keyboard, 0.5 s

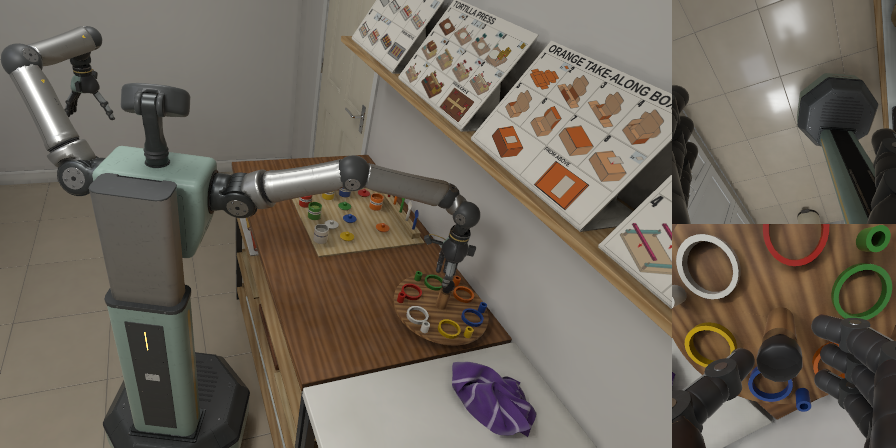R 458 947 1106, 0 100 0, 23 0 97, 48, tips 0 -31 145, 23 28 146, 0 34 146, -23 30 146. L -818 785 1653, 0 100 0, 100 0 -6, 126, tips 0 76 145, 23 -74 147, 0 -74 147, -23 -74 147. Base. Camera 1104, 7 58 81, 99 -12 0

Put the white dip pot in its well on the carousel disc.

R> a87 f4 w72 q1 z23 thumb 0 -12 0 index 0 12 0 middle 0 10 0 ring 0 11 0
